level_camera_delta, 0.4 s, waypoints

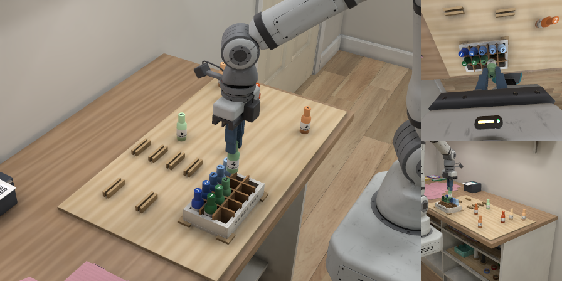R 70 728 1021, 0 100 -1, 51 1 86, 16. Camera 894, 2 58 82, 100 -3 0

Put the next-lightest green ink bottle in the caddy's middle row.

R501535504501500500484
